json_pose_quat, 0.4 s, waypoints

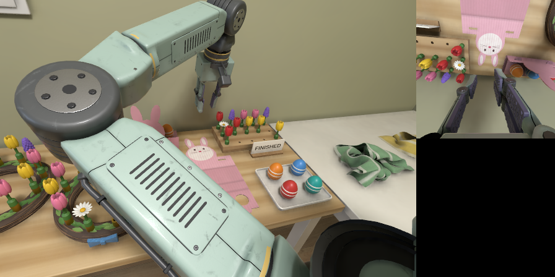R 667 -323 176, 22 -12 -97, 49 87 0, 33. Camera 311 132 455, 49 -66 -58, -77 -64 8
{"arm": {"position": [0.667, -0.323, 0.176], "rotation": [0.125, 0.252, 0.959, -0.032], "gripper": 0.033}}

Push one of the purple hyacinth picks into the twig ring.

{"arm": {"position": [0.659, -0.470, 0.138], "rotation": [0.126, 0.292, 0.947, -0.038]}}
